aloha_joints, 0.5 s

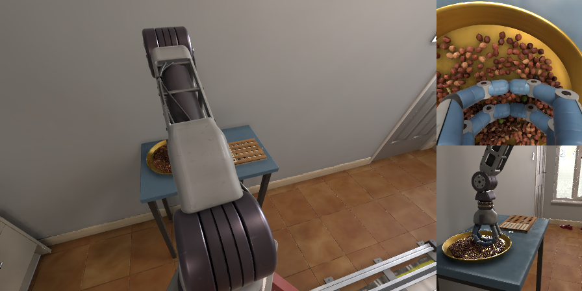R joints 50 62 90 5 28 170, 608 -457 4, 3 3 -100, -71 71 0, 0, tips 18 -7 129, 18 8 129, -18 6 132, -18 -5 132. Torso joints 527. Head -69 42. Camera 173 112 706, 27 -70 -66, -93 -36 0
[0.876, 1.091, 1.563, 0.091, 0.496, 2.969, 0.00, 0.018, -0.007, 0.129, 0.018, 0.008, 0.129, -0.018, 0.006, 0.132, -0.018, -0.005, 0.132, 0.527, -1.198, 0.727]

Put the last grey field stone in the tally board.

[0.876, 1.081, 1.567, 0.092, 0.502, 2.969, 0.00, 0.018, -0.007, 0.129, 0.018, 0.006, 0.129, -0.018, 0.001, 0.129, -0.018, 0.000, 0.129, 0.527, -1.197, 0.728]
